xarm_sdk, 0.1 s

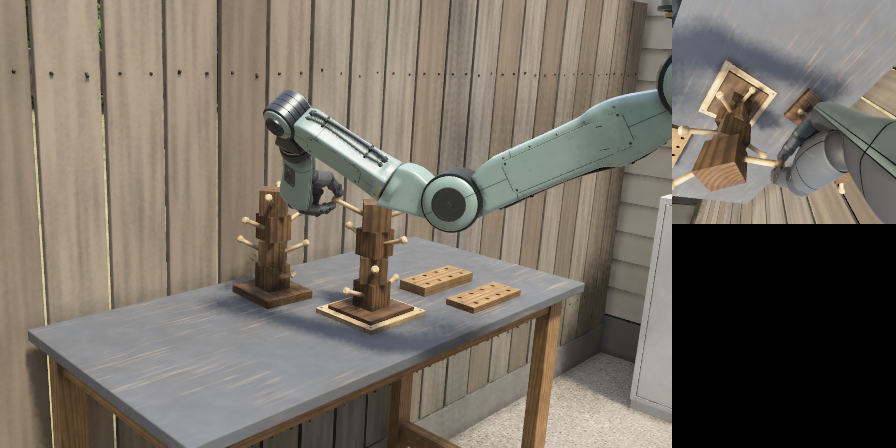R 717 202 257, 28 -91 -31, 27 38 -88, 2, tips 20 42 149, 21 72 150, 8 54 78, -13 51 70. Camera -493 1048 569, 79 -56 -24, -57 -82 4
arm.set_servo_cartesian([717.0, 202.4, 257.3, -109.2, 20.8, -169.8])
arm.set_gripper_position(16)
arm.move_thumb(20.0, 41.7, 148.7)
arm.move_index(21.1, 72.2, 150.4)
arm.move_middle(8.0, 53.8, 77.7)
arm.move_ring(-13.3, 51.0, 69.8)

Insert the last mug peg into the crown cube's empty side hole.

arm.set_servo_cartesian([716.0, 200.7, 257.1, -109.2, 20.8, -169.8])
arm.set_gripper_position(4)
arm.move_thumb(20.7, 47.3, 147.3)
arm.move_index(21.8, 66.3, 148.8)
arm.move_middle(8.0, 53.9, 77.9)
